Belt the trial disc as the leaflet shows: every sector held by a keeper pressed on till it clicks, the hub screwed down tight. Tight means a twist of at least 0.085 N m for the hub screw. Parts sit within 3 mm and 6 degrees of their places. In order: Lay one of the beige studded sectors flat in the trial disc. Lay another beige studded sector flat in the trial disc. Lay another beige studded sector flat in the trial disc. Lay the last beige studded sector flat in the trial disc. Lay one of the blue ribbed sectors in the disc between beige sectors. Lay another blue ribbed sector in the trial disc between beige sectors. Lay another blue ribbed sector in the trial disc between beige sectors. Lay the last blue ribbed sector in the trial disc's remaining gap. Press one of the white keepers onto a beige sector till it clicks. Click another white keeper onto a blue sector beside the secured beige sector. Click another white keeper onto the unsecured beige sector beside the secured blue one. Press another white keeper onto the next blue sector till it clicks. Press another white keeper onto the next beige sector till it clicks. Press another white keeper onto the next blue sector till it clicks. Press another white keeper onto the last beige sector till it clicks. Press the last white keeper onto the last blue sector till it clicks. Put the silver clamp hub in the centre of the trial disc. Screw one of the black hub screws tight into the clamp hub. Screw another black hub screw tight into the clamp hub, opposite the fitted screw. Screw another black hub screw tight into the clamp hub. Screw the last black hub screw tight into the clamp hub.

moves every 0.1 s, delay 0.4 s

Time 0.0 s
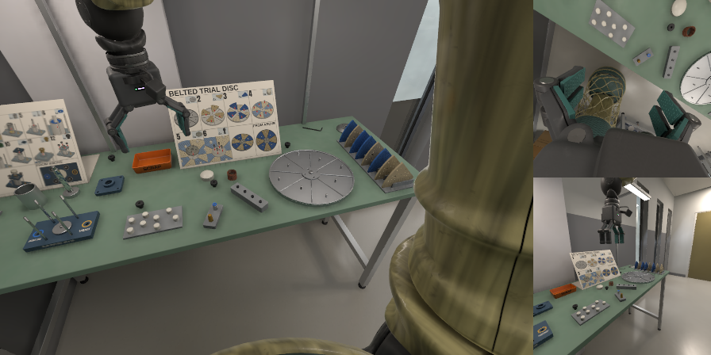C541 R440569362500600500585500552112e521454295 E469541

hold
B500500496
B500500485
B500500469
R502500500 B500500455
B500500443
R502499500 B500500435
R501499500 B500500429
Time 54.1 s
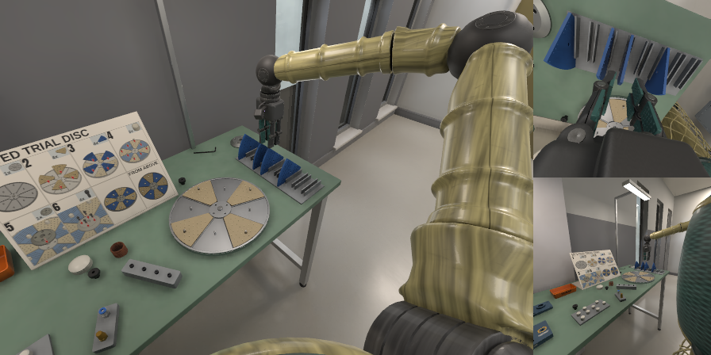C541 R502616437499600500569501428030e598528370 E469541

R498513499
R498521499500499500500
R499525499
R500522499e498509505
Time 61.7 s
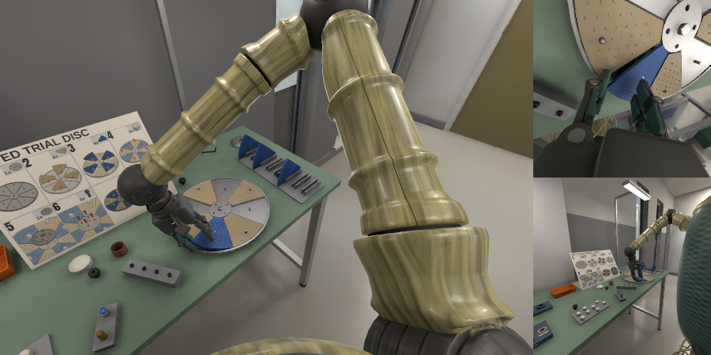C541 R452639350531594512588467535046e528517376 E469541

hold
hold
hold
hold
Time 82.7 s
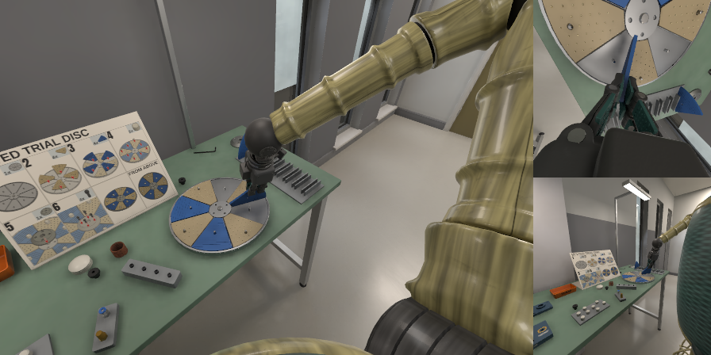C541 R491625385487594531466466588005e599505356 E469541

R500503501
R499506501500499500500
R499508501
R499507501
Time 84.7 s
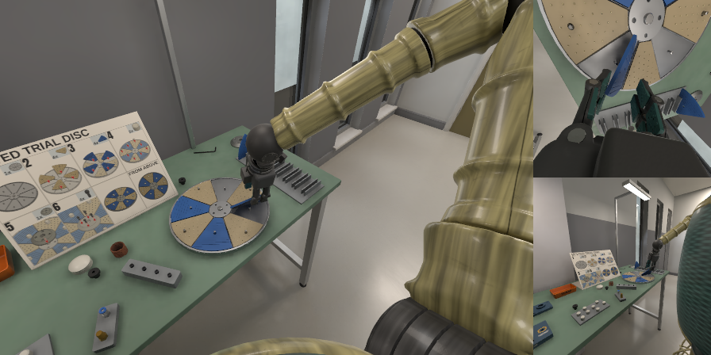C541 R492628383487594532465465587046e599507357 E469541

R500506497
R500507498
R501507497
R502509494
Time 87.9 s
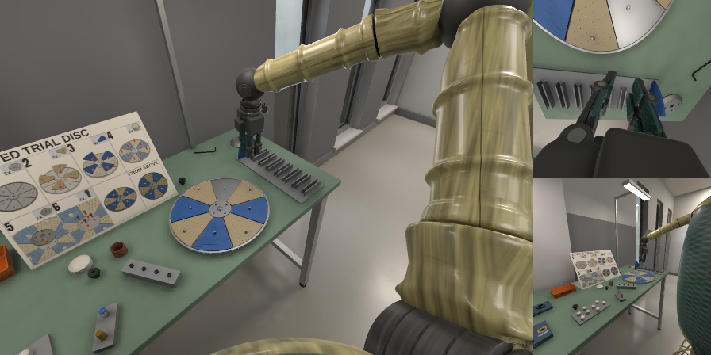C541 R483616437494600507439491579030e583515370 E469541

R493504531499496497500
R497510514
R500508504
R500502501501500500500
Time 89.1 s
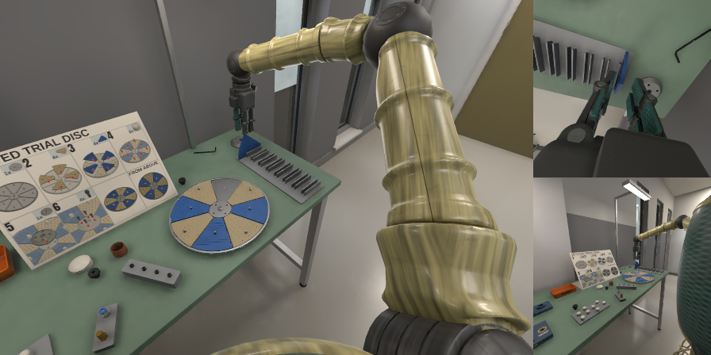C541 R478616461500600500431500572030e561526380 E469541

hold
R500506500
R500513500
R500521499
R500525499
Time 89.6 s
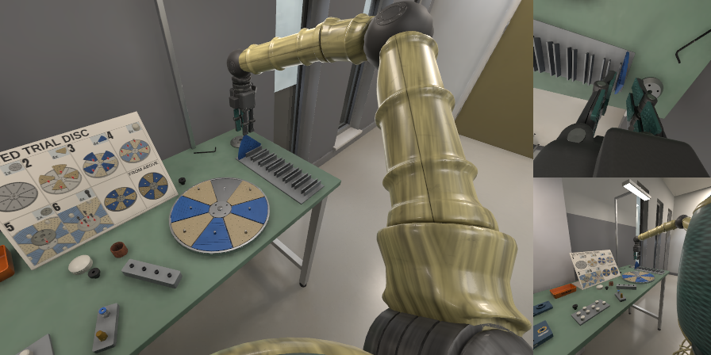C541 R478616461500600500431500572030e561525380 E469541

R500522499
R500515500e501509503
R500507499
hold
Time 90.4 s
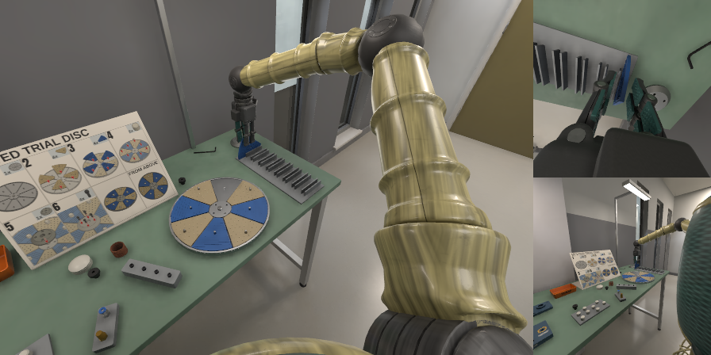C541 R478629461500600500431500572030e560531382 E469541

R499499500
R499499500
hold
hold
R499499500500500500470
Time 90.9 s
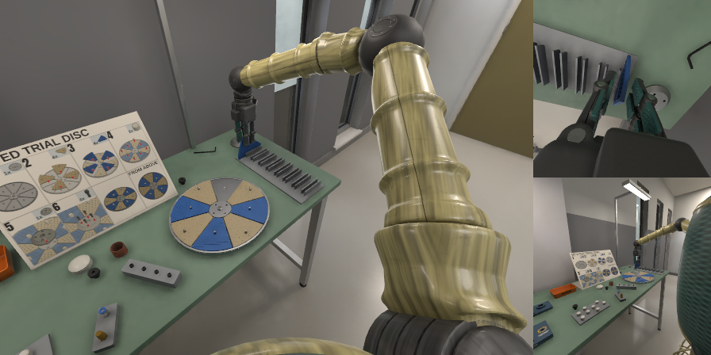C541 R478629461500600500431500572030e560531383 E469541

hold
hold
R500500499
hold
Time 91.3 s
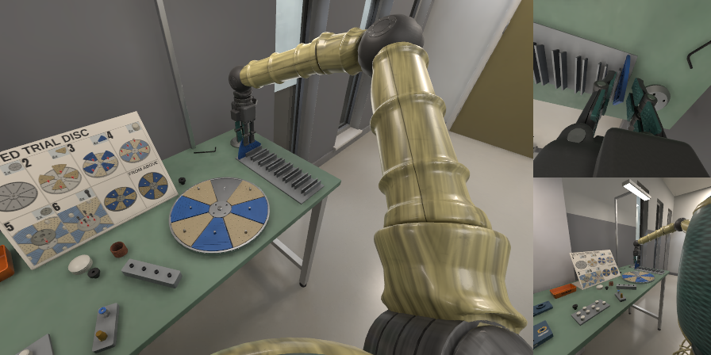C541 R478629461500600500431500572024e560531383 E469541

hold
R500495499
R500487499
R499475498500501500500
R498464496500504500500
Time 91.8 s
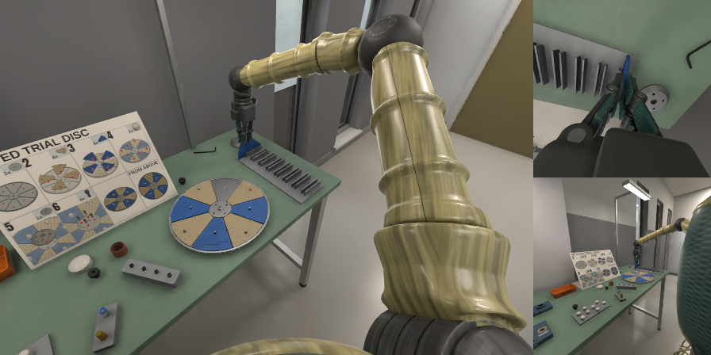C541 R478628461500600500431499572005e560531383 E469541

R495467489498512500500e502484493
R492481478495524501500e502488495
R489495470493533501500e502489495
R488501466491537502500
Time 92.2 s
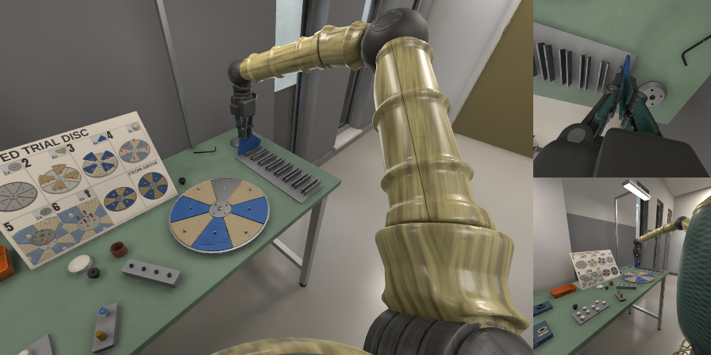C541 R478619460499600500433499574005e561526380 E469541

R487501464491539502500
R487501464491540502500
R487501464492540502500
R487501465491540502500e508486491
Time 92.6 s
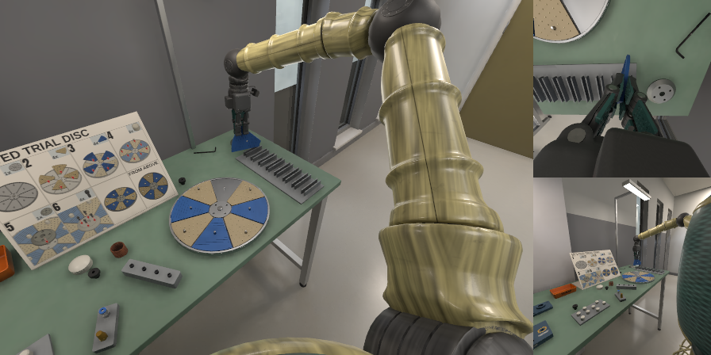C541 R474615449496600492470506595005e562521378 E469541

R487501465491540502500e509486490
R487501464491540502500
R487501465492539502500
R488501465492539502500
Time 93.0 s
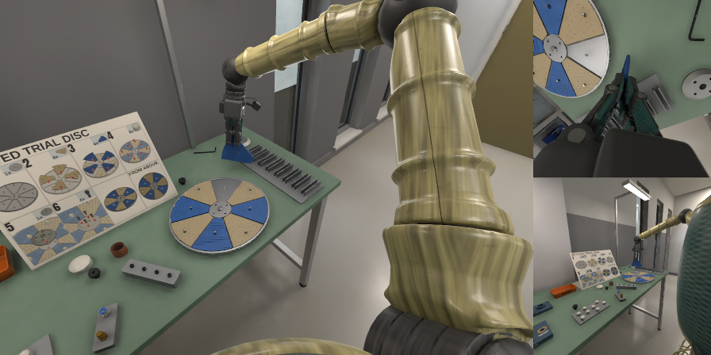C541 R469616434486598485528518594005e564514374 E469541

R489505469493534502500
R492512476494527502500
R495517485496518501500e496497498
R497518493498508501500e497504504
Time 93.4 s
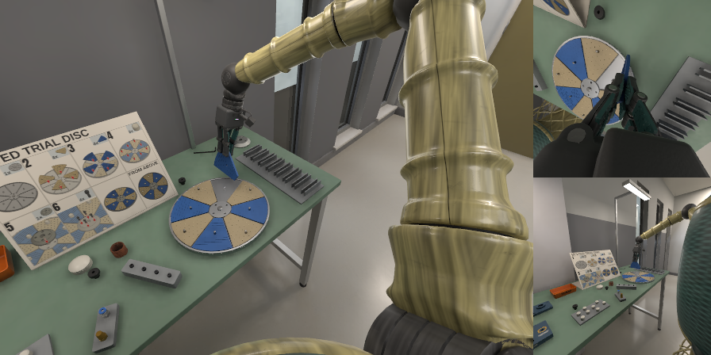C541 R463617418473595486578531555005e566505368 E469541

R499514498e497505505
R500507499e498503502
R500501499500500500500e500501500
hold
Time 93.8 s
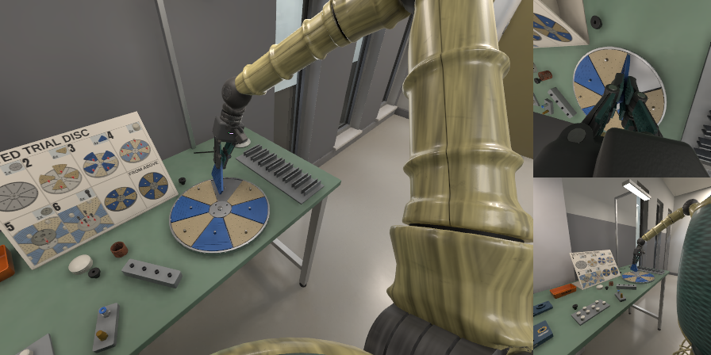C541 R461623412468594488587534535005e564502366 E469541

hold
R498503499
R497507499
R497508499
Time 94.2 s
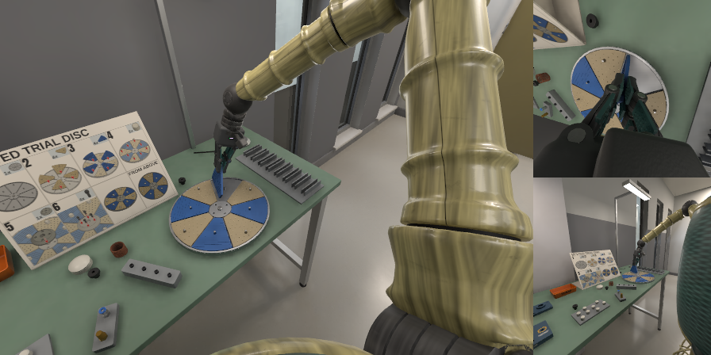C541 R461625412468594487587535535005e563502367 E469541

R498507499
hold
R500501499
hold
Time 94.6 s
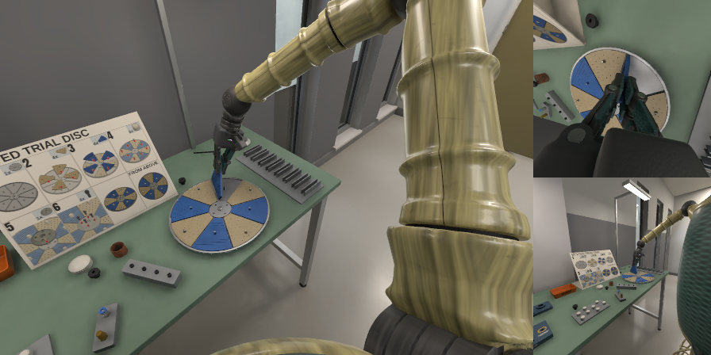C541 R460627412468594487587534535005e562503368 E469541

hold
R500500500500500500540
hold
hold
hold
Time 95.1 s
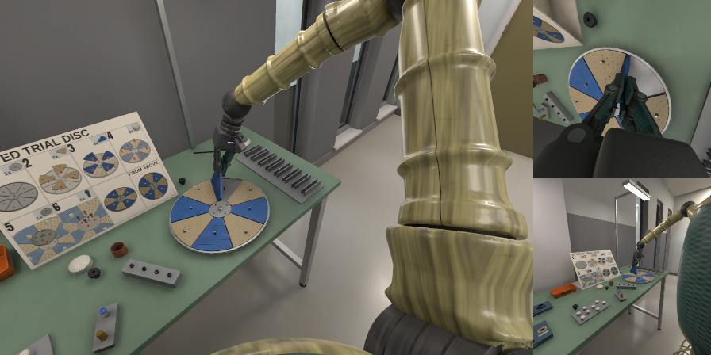C541 R460628412468594487587535535005e561504368 E469541

hold
hold
R500499500
R504498501
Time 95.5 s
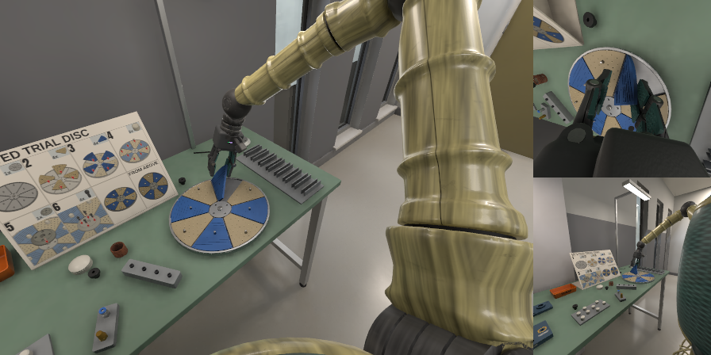C541 R460628412468594487587535535046e562504368 E469541

R508497502
R510497503
R510498503
R508502503
R506505502
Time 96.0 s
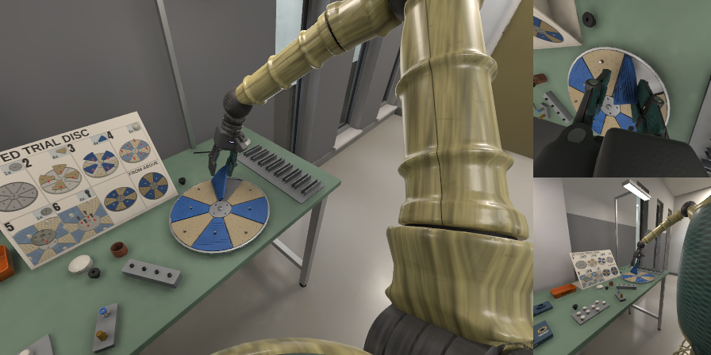C541 R462628412468594487587535535046e563504368 E469541

R504507502
R502507501
R501507500
R502507500
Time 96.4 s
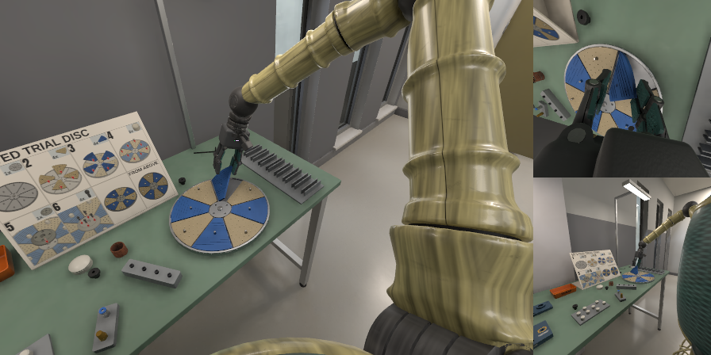C541 R465628414468594487587535535046e566504368 E469541

R505508501
R508510503e508510505
R508513503e508511506
R508514503e505509505
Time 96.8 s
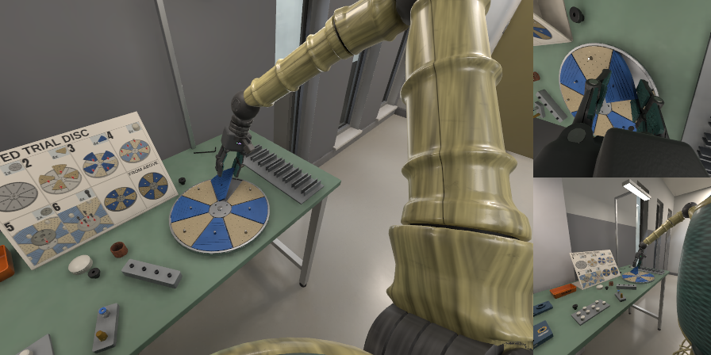C541 R466632414468594487587534535046e566506369 E469541

R507512502e503507503
R505508501e503505502
R506504501e504503501
R507501502e505501500
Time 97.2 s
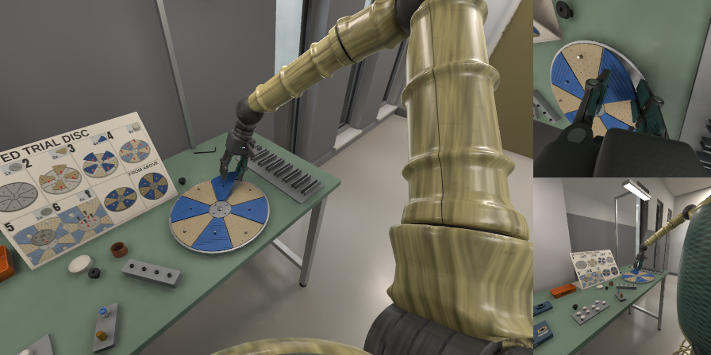C541 R470638416468594487587535535046e568510371 E469541

Re503501500
hold
hold
R500492500
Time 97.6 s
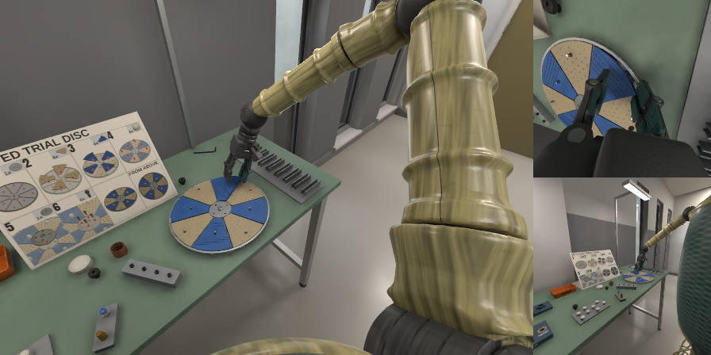C541 R472640416468594487587535535046e570511372 E469541

R500484500
R500481500
R499484499
R499491499
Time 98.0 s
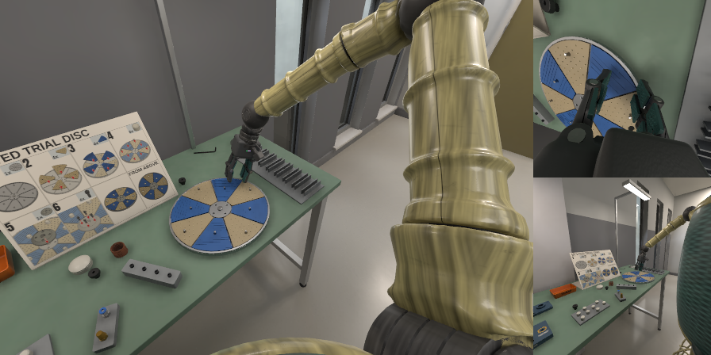C541 R473638417468594487587535535046e571511371 E469541

hold
R500500500
hold
hold
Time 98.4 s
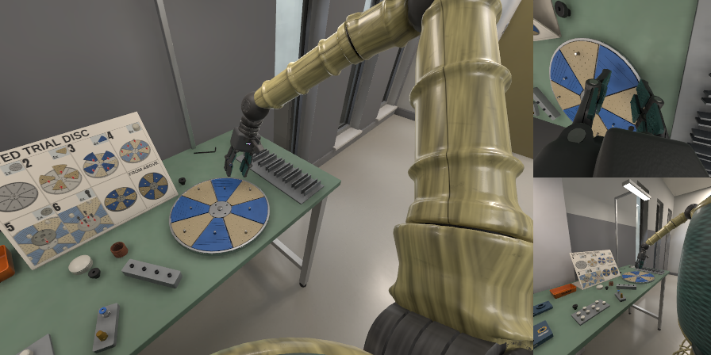C541 R473632417468594487587535535046e572508369 E469541

Re510510503
Re520519506
Re523523507
Re522524507
R499500499e522526507
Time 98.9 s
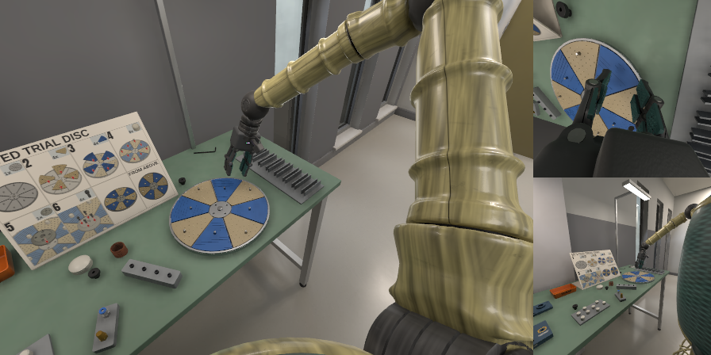C541 R473632417468594487587534535046e574509369 E469541

Re521527507
Re520528507
R499500499499500501500e519529506
R499500499e517530506
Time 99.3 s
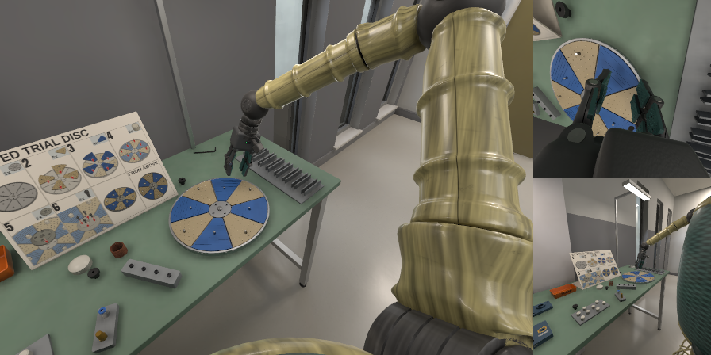C541 R473632417468594487587534535046e583519372 E469541

Re516529505
Re514529505
Re514529504
Re512529504
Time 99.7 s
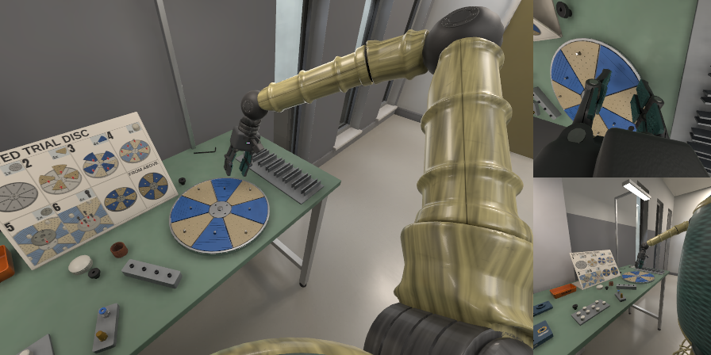C541 R473632417468594487587535535046e591531375 E469541

R499500499e510529504
Re509528503
Re508529503
Re508527502
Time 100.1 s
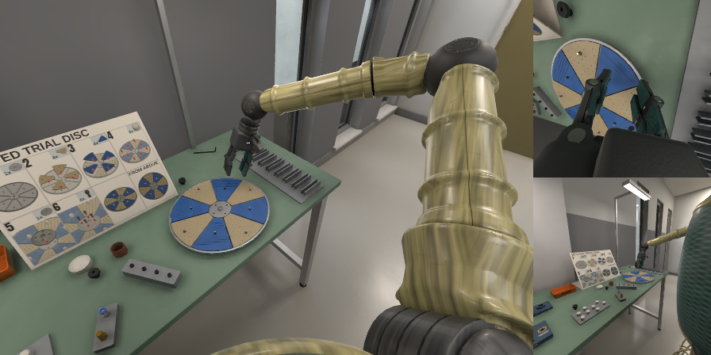C541 R473632417467594487587535535046e596543377 E469541

Re506526502
Re504525502
R499500499e503526502
Re503521501
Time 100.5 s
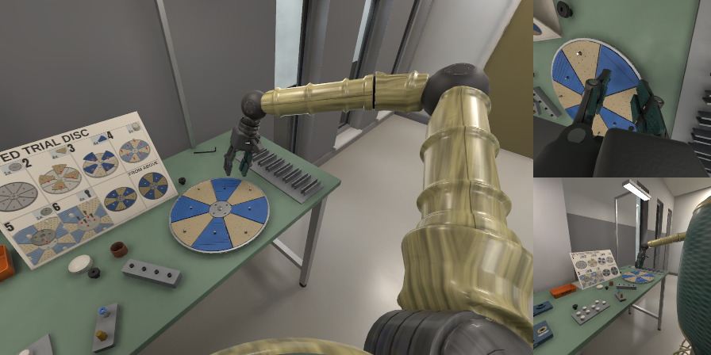C541 R473632417467594487587535534046e600555378 E469541

hold
hold
hold
hold
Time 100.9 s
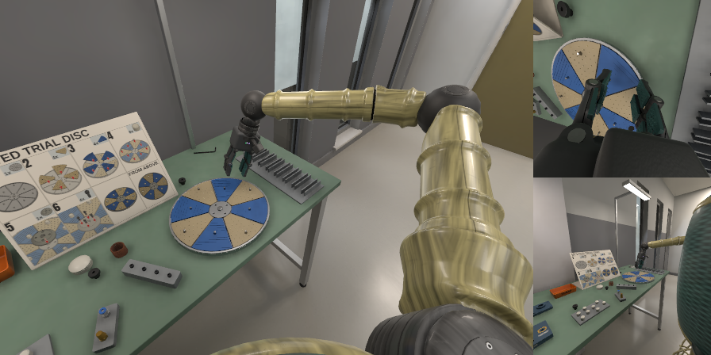C541 R473632417467594487587535534046e602565378 E469541

hold
E506501
E528503
E560507
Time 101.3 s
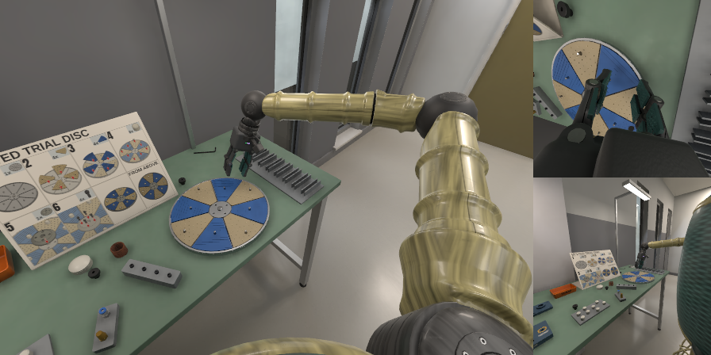C541 R473632417467594487587535534046e602566378 E469541

E593512
E617515
E628516
E622515
E600512
